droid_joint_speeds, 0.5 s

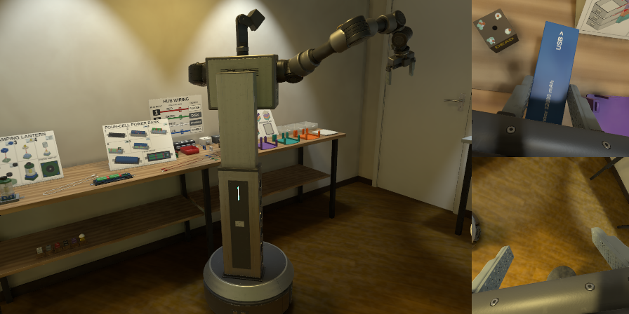R joints 56 138 -60 89 -69 33 -146, 103 -779 511, 41 -14 -90, 37 -88 30, 110. L joints 79 3 -123 67 -63 -26 18, 619 160 82, 38 30 -87, 62 -79 1, 48. Torso joints 878. Base. Camera -1686 -364 623, 93 23 -28, 22 -97 -4

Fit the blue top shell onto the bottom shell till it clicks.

[0.00, 0.00, 0.00, -0.01, 0.00, 0.01, -0.01, 0.00, 0.18, 0.77, -0.05, 0.75, 0.40, -0.28, -0.71, 0.65, -0.002, 0.000, 0.000, 0.000]
